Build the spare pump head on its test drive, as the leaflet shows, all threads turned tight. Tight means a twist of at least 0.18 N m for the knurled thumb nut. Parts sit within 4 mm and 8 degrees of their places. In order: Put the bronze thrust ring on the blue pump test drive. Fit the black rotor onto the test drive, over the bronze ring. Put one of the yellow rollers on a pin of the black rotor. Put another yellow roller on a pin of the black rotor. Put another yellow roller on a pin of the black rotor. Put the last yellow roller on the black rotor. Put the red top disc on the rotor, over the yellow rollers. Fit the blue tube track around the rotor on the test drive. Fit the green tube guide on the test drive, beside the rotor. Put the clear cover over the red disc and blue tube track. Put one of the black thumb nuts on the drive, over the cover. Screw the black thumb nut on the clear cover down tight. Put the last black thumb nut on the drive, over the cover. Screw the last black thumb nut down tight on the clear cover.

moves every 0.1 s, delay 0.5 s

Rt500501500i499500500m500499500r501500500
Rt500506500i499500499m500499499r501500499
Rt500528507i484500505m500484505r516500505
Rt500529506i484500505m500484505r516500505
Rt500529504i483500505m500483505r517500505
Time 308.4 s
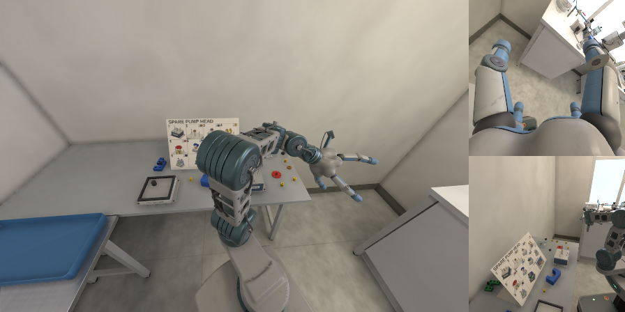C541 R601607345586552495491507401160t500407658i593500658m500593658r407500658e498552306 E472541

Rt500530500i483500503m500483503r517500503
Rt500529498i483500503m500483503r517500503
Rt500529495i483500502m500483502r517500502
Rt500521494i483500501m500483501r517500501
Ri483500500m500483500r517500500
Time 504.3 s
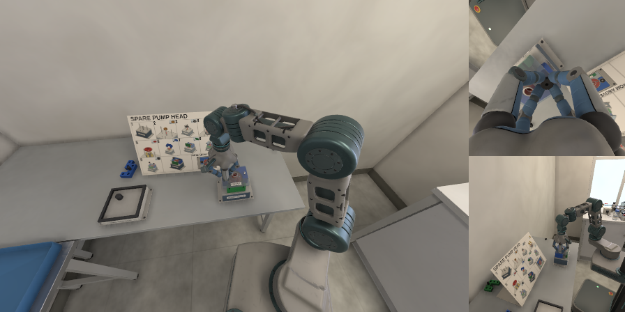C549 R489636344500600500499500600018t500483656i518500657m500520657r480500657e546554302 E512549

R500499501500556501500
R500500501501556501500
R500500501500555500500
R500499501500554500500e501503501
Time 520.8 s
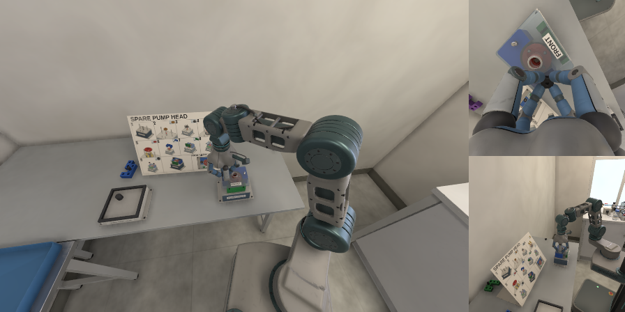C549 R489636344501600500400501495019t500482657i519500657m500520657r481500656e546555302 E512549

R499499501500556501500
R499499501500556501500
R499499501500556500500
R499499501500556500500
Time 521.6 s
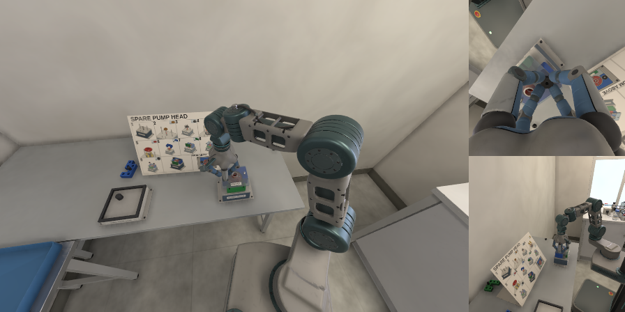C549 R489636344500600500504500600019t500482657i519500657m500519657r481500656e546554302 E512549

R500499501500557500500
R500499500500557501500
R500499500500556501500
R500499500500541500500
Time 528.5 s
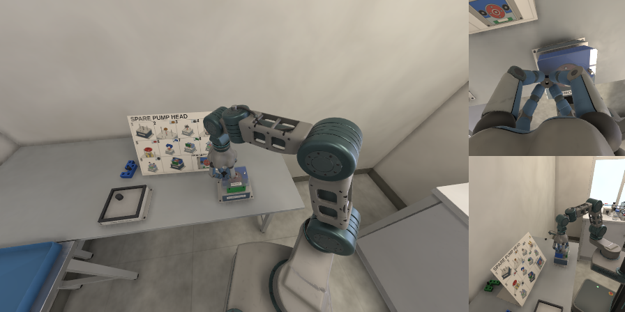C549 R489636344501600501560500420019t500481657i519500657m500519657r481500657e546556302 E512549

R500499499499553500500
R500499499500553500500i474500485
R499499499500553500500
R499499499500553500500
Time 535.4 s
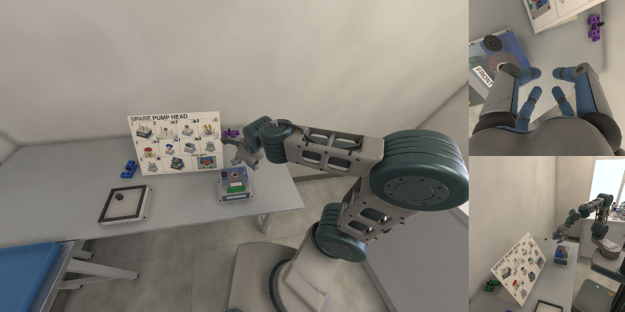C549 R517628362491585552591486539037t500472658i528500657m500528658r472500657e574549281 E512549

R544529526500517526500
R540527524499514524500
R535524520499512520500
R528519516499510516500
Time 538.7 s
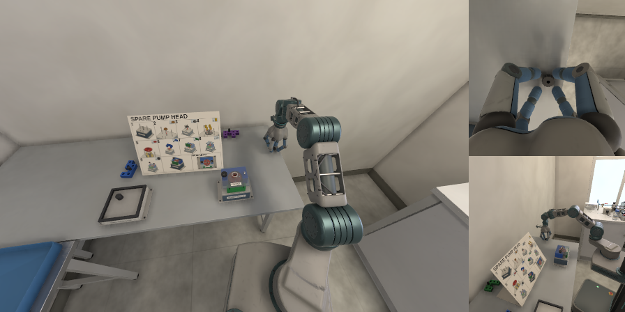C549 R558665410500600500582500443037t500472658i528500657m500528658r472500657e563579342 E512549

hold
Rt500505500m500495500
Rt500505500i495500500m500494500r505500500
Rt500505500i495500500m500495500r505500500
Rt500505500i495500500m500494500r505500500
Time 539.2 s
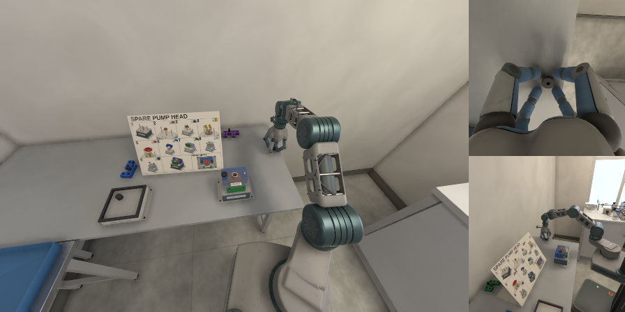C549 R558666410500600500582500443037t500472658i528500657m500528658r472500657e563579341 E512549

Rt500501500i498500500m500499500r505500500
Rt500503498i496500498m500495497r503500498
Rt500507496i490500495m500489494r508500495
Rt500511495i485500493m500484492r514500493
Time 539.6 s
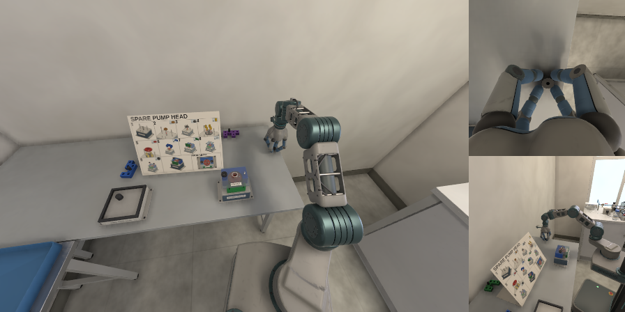C549 R558666410500600500582500443023t500479658i522500658m500521658r479500657e564579341 E512549

Rt500511495i485500492m500484492r515500492
Rr514500493
hold
hold
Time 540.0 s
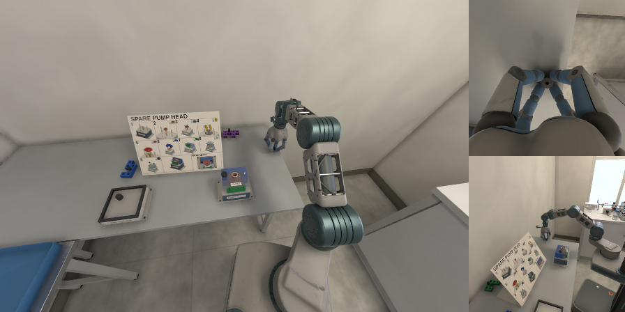C549 R558666410500600500582500443021t500480658i521500658m500520658r480500658e564579341 E512549

R500494500
R500487500500499500500
R498477498500494500500
R496471494500486500500
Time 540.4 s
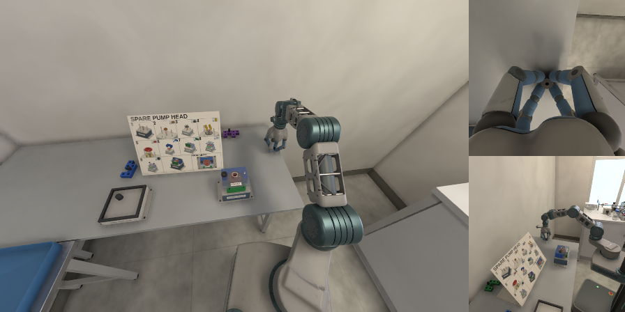C549 R558666410500600500582500443019t500481657i519500657m500519657r481500657e564579341 E512549

R491475487500471500500e501488486
R487484481500457500500e502489483
R484489478500450500500
R483490478500448500500
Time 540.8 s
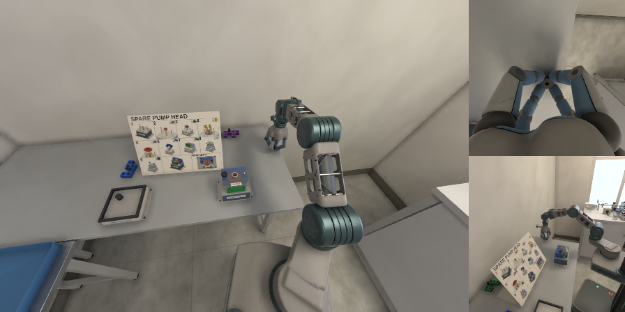C549 R558662410500600500583500445019t500481657i519500657m500519657r481500657e563577340 E512549

R484490478499447499500
R484489478499447499500
R484489478499448500500
R484489478500448500500
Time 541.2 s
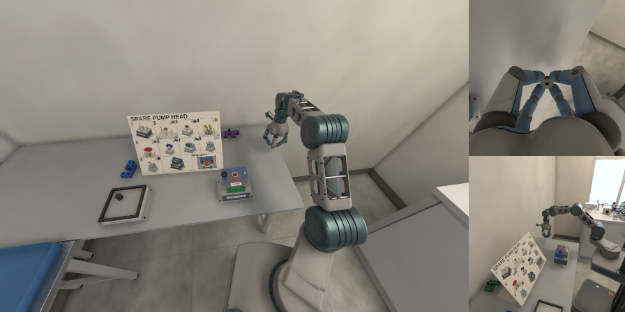C549 R554653404500600501600500491019t500481657i519500657m500519657r481500657e564571333 E512549

R484490478500447500500
R483490478499447500500e501495484
R483490478499448500500
R484489479499448500500
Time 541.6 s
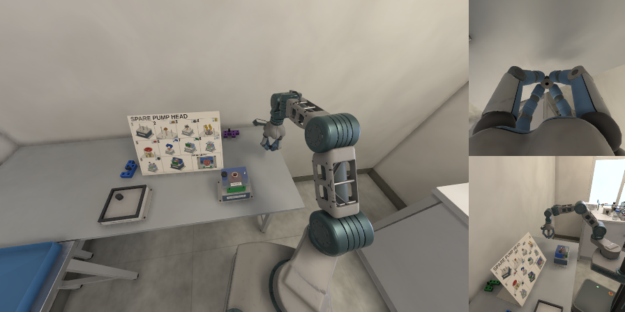C549 R547648394500600501577499564019t500481657i519500657m500519657r481500657e562566325 E512549

R484489478499447500500
R484490478500448500500
R484489478500448500500
R484489478499447499500
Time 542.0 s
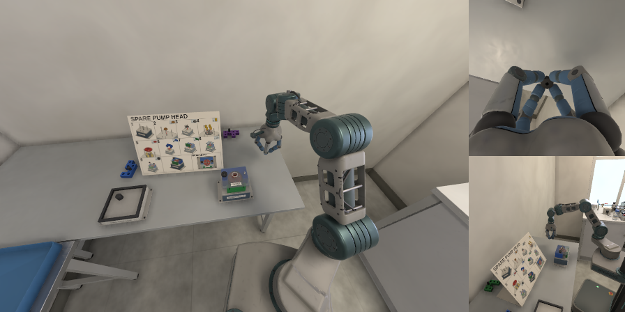C549 R540644385500600501509499600019t500481657i519500657m500519657r481500657e563563317 E512549

R483490478499447499500
R483490478500448500500
R484489478500448500500
R484489478500448500500
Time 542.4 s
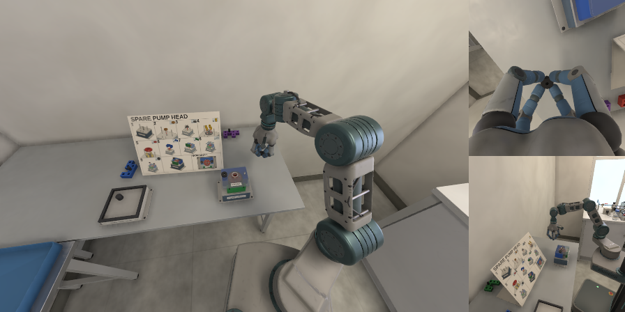C549 R533640376499600501436499577019t500481657i519500657m500519657r481500657e562559310 E512549

R484490478499447500500e500498489
R484490478499447500500e500499490
R484490479500448500500e499497490
R484489480500450500500e499495490
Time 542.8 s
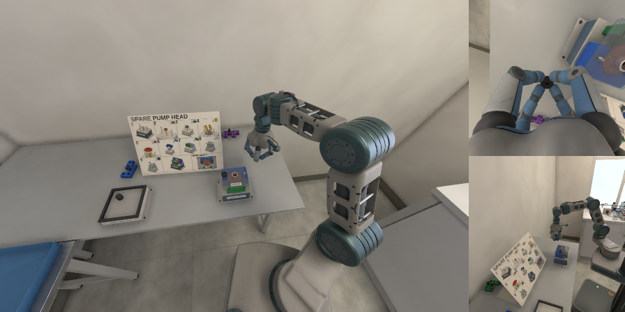C549 R525635366500600501400500509019t500481657i519500657m500519657r481500657e561556304 E512549

R486490481500454500500e500496491
R488493483500460500500e499498494
R491500487500469500500e499499496
R493506491500479500500e498500498
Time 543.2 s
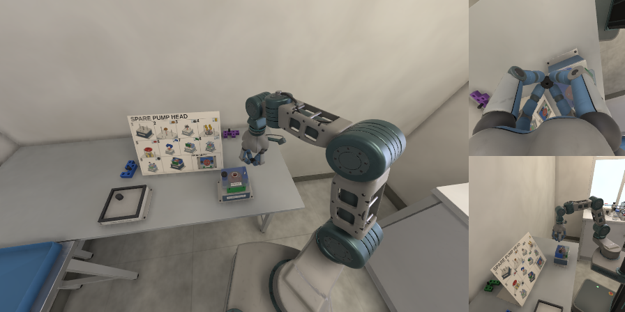C549 R518630356500600500423500436019t500481657i519500657m500519657r481500657e561554299 E512549

R496509496500489500500e498501500
R500509499
R501506500
hold
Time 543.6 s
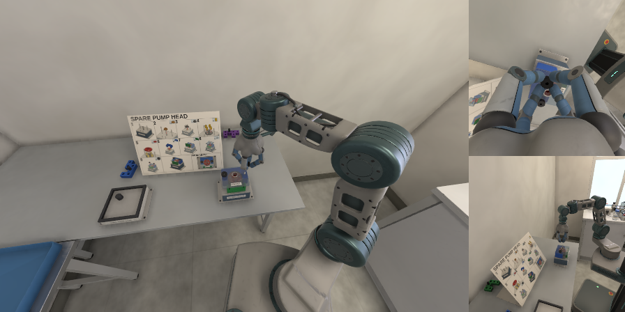C549 R512627349500600500478500402019t500481657i519500657m500519657r481500657e561553296 E512549

hold
hold
hold
hold
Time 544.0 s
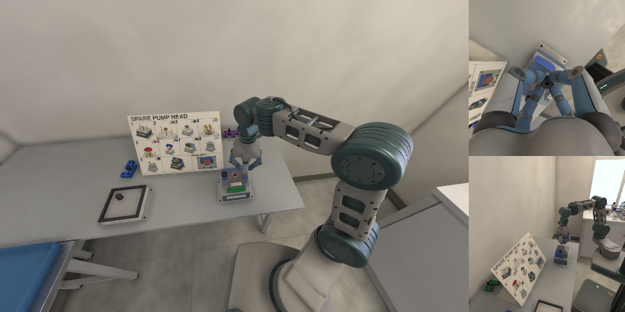C549 R511631347500600500492500400019t500481657i519500657m500519657r481500657e561553295 E512549

hold
R500501500
R499503500
R499504499
R500504499
R500504500
R500503500
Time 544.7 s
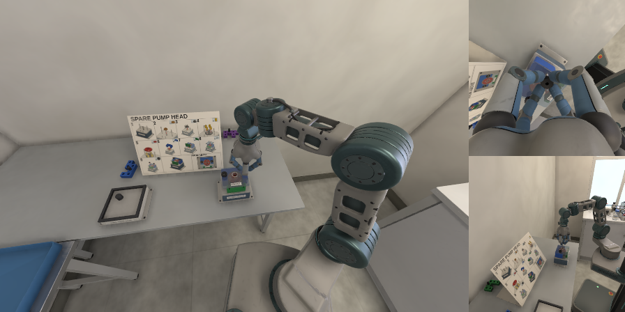C549 R511631347500600500492500400019t500481657i519500657m500519657r481500657e561553295 E512549

R500503500
hold
R500501500
R500502500
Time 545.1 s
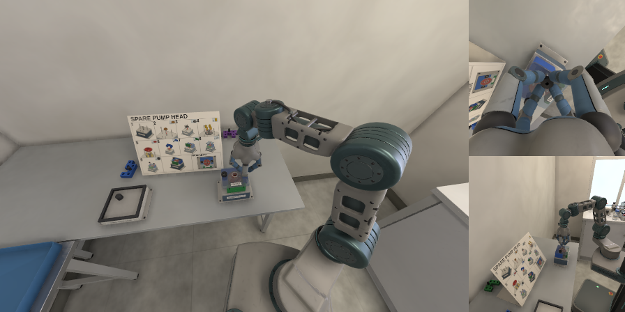C549 R511633347500600500492500400019t500481657i519500657m500519657r481500657e560554296 E512549

hold
R500501500
R500502500
hold
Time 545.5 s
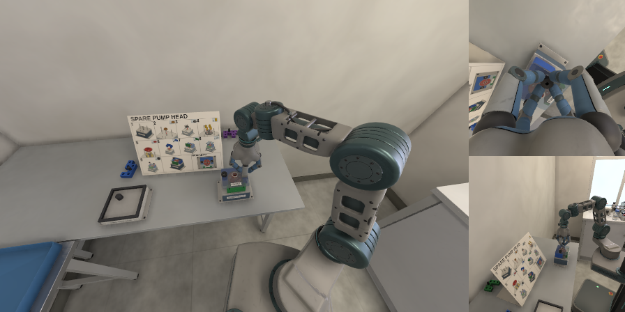C549 R511634347500600500492500400019t500481657i519500657m500519657r481500657e560554296 E512549

R500502500
R500502500
R501502500
R500502500
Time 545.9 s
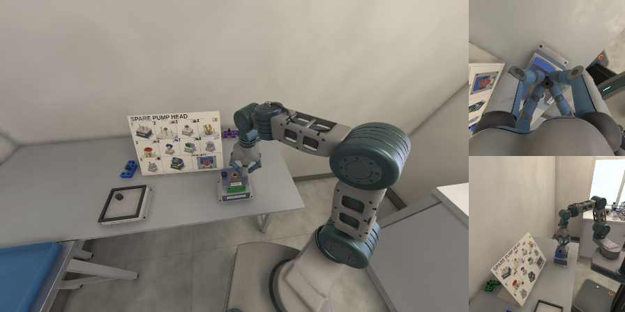C549 R511634347500600500492500400019t500481657i519500657m500519657r481500657e560554296 E512549

hold
hold
R500501500499524500500
R500501499499548500500
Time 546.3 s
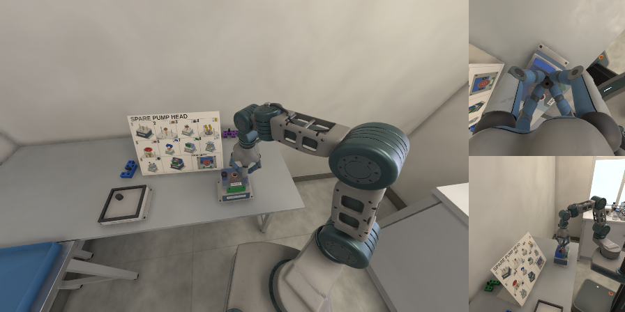C549 R511635347500600500492500400019t500481657i519500657m500519657r481500657e560554296 E512549

R500501499499557500500
R500501499500558500500
R500501499500559500500
R500501498499559500500
R499501498499559500500e500503500
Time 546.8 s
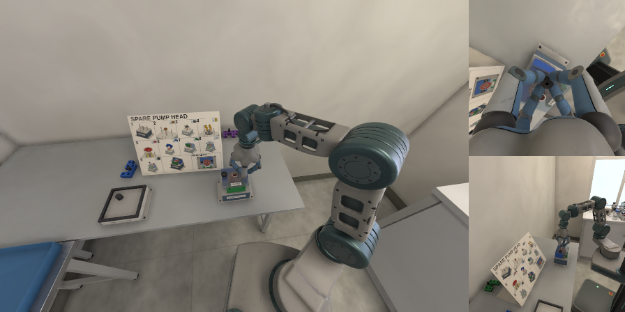C549 R511636347500600500469500405019t500481657i519500657m500519657r481500657e560554296 E512549

R499501498499558500500
R499501498499558500500
R499501498499558500500
R498501499500559500500
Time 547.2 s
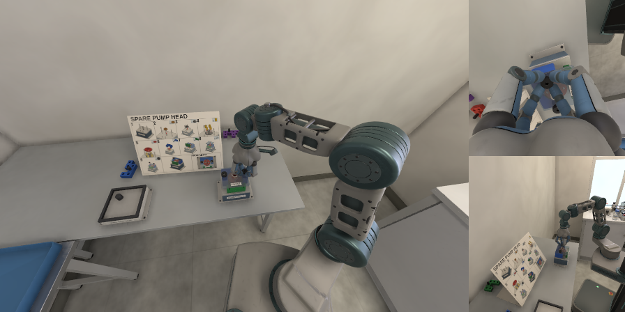C549 R511636347499600500407500462019t500481657i519500657m500519657r481500657e560553296 E512549

R498501499500559500500
R498501499500558500500
R498501499500558501500
R498501499500558501500
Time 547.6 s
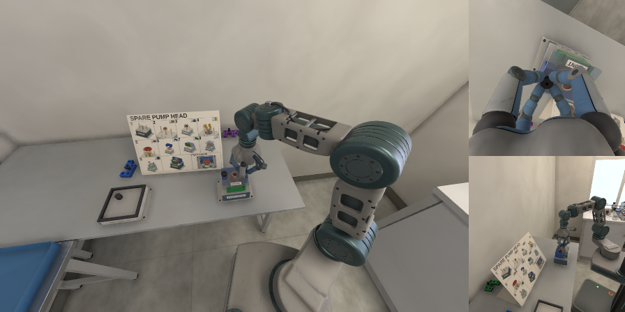C549 R511635347499600500411500546019t500481657i519500657m500519657r481500657e560553296 E512549

R498501500500558500500
R498501500500559500500
R498501500500559501500
R498501500500558501500
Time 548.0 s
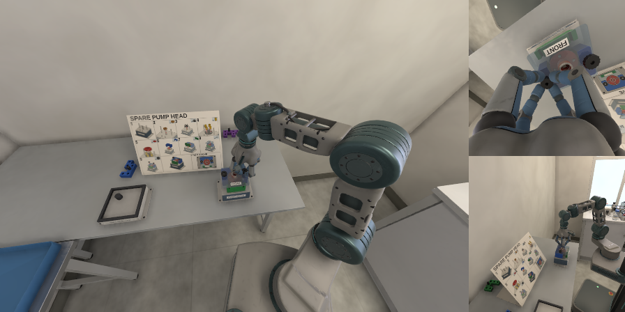C549 R511635347500600500478500598019t500481657i519500657m500519657r481500657e560553296 E512549

R498501500500558500500
R498501501500559500500
R499501501500559500500
R499501500501559500500
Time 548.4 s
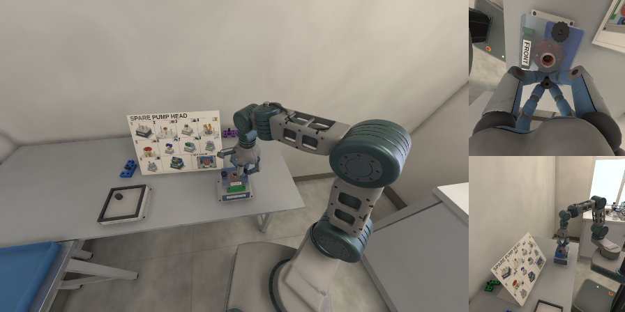C549 R511635347500600501561499580019t500481657i519500657m500519657r481500657e560552296 E512549

R499501500501555500500
R499501501500534500500
R499501501500512500500
hold
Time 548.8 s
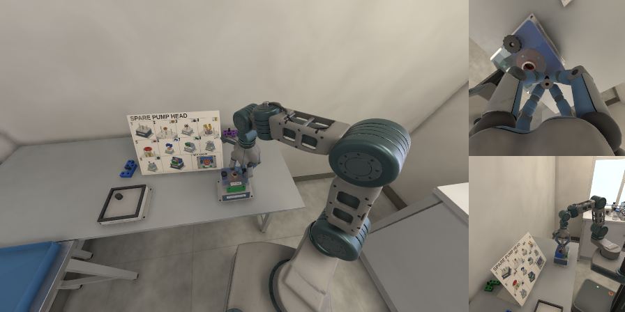C549 R511635347501600500600499505019t500481657i519500657m500519657r481500657e559552297 E512549

hold
R500500500500500500500
hold
hold
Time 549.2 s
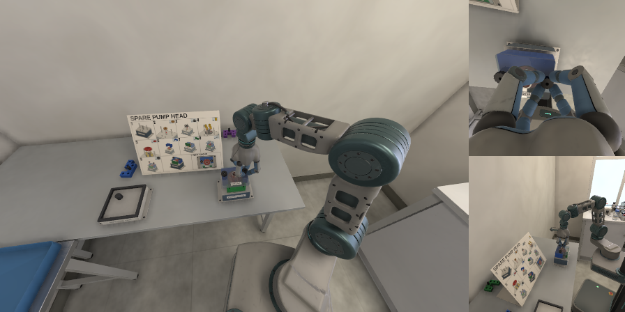C549 R511635347501600500584499446019t500481657i519500657m500519657r481500657e559552297 E512549

hold
Rt500506498i492500497m500490496r509500496
Rt500501499i499500499m500498499r501500499
Rt500498500i502500500m500502500r498500500
Rt500496500i504500500m500504500r496500500
Rt500496500i504500500m500504500r496500500
hold
Rt500498500i501500500m500502500
Rt500498500i501500500r498500500
R500499500500491500500m500501500
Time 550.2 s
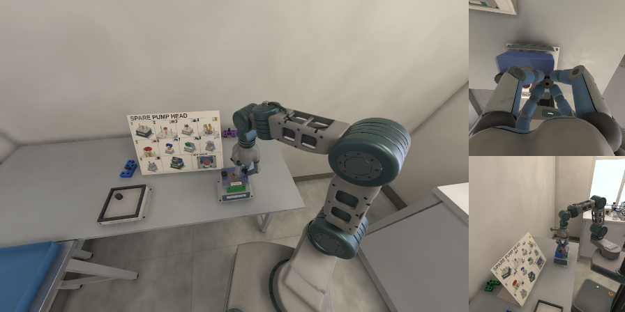C549 R511635347501600500584499445024t500479657i522500657m500522657r479500657e559552296 E512549

R500498500500470501500
R500498500499453501500
R500498500499446500500r500500501
R499498501500444500500
R500499500500444500500
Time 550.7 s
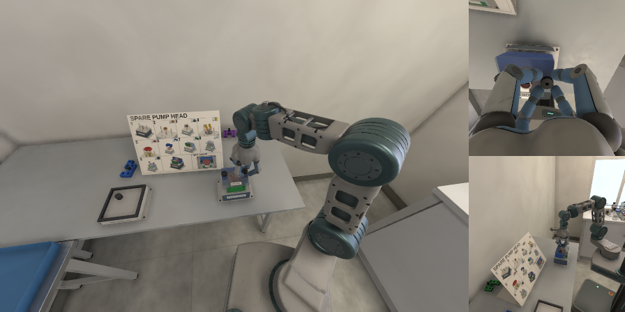C549 R511635347501600500584499446030t500475657i525500657m500525658r476500657e559552296 E512549

R500500499499444500500t500499501
R500500500499444500500
R500500500500444500500
R500499500500445500500
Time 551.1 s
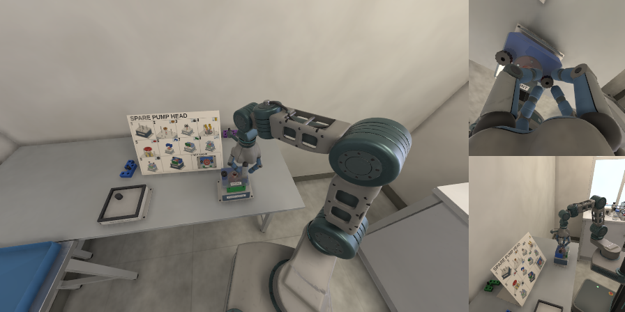C549 R511634347500600500599500512031t500475657i525500657m500525658r475500657e559552296 E512549

R500499500499445500500
R500500500499444500500
R500500500500444500500
R500500500500444500500
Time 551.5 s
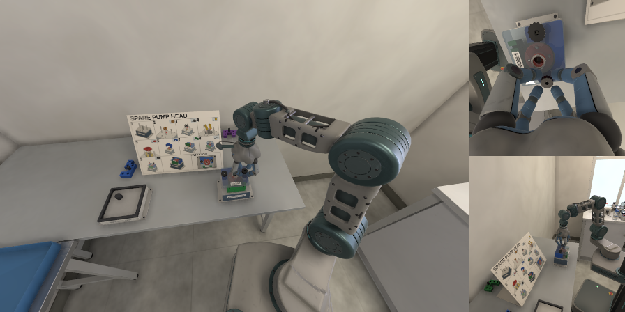C549 R511634347500600500549500587032t500474658i525500657m500525658r475500658e559552296 E512549

R500500500500445500500
R500500500500445500500
R500499500500444500500
R500499500500444500500
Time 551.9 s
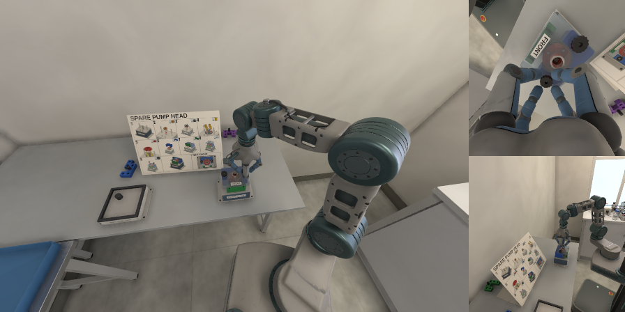C549 R511634347501600499468501595032t500474658i525500657m500525658r475500658e559552296 E512549

R500500500500444500500
R500500499500444500500
R500500499500445500500
R500500500500445499500
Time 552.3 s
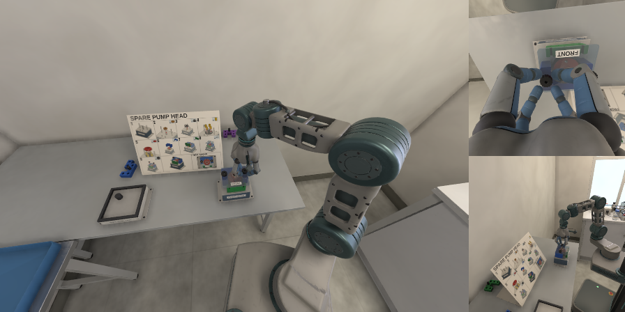C549 R511633347501600500413501550032t500474658i525500657m500525658r475500658e559552296 E512549

R500500500500444499500
R500500500500444500500
R500500500500444500500
R500500500500445500500e503504499
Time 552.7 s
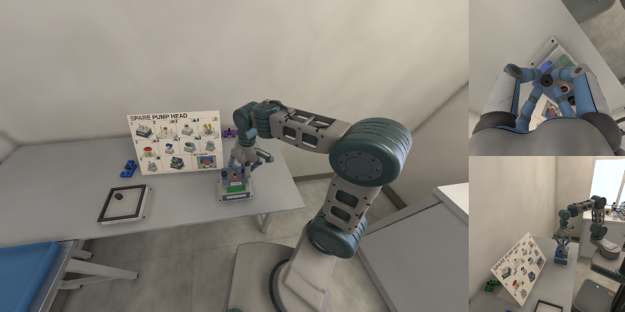C549 R511633347500600500405500469032t500474658i525500657m500525658r475500658e559551296 E512549

R500501500500445500500
R501503499500444501500
R500503500500452501500
R500502500500474500500r498500500
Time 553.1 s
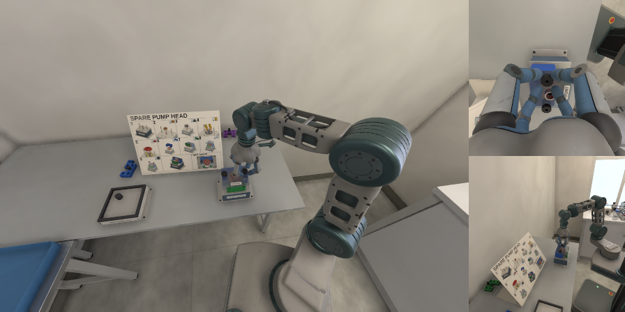C549 R511633347501600500459501409032t500474658i525500657m500525658r475500658e559551296 E512549

hold
Rr496500501
hold
hold
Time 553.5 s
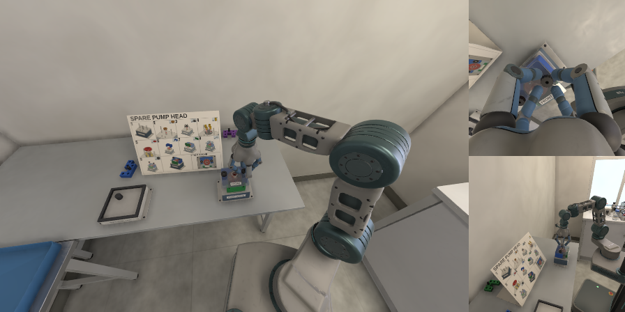C549 R511634347500600500545500411032t500474658i525500657m500525658r477500657e560553296 E512549

Rt500504499i498500500m500496500r500500501
Rt500506500i496500501m500495500r503500501
Rm500495500
Rt500505500i496500500m500495500r504500500
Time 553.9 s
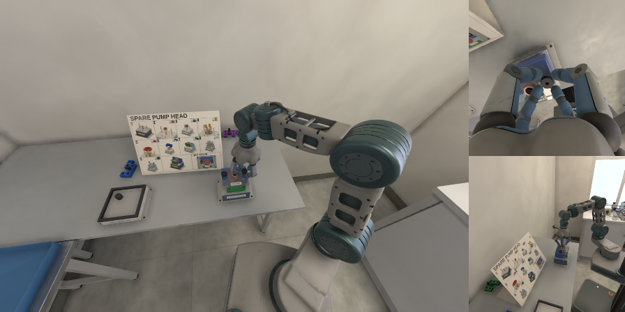C549 R511635347500600500550500414032t500474658i525500657m500525658r477500657e560553296 E512549

Rt500501500i499500500m500499500r505500500
Rr505500500
Rt500503499i496500498m500495498r503500499
Rt500510495i485500493m500485493r512500493
R500500500500501500500t500515493i478500489m500478489r519500489
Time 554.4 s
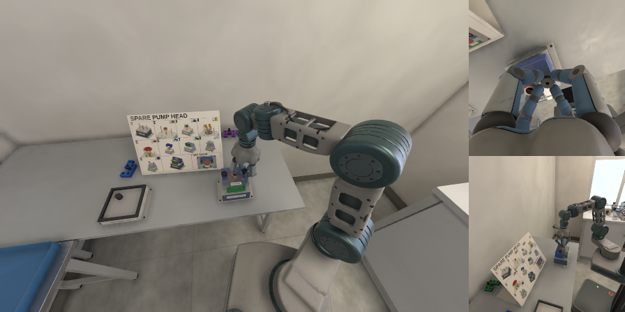C549 R511634347500600500550500414022t500480658i522500658m500521658r480500658e560552296 E512549

R500500500500518500500i480500490
R500500500500541500500
R500500500500553500500t500513493i480500489m500479488r519500489
R500500500500555500500t500515492i477500488m500476487r521500488
R500500499500556500500t500517491i475500486m500474485r524500486
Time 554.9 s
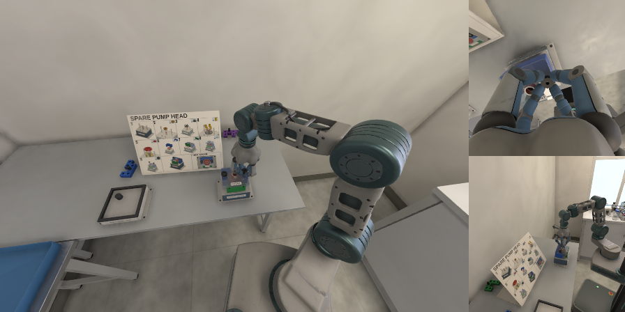C549 R511635347500600500550500413019t500481657i520500657m500520658r482500657e560552296 E512549

R500500499500556500500i474500485m500473484r525500485
R500500499500555500500
R499500499499555500500
R499500499499556500500
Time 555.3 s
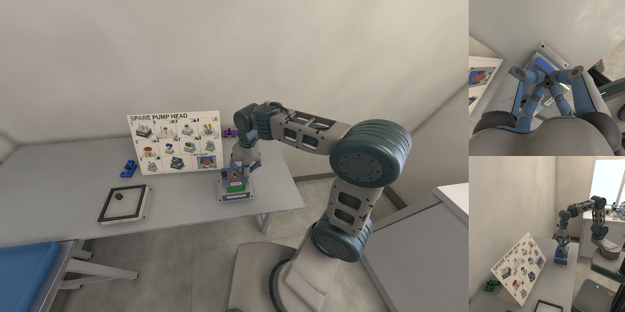C549 R511635347500600501472501404018t500482657i520500657m500519657r482500657e560552296 E512549

R499500499500556500500
R499499498500556500500
R499500498500555500500
R498500499500555500500
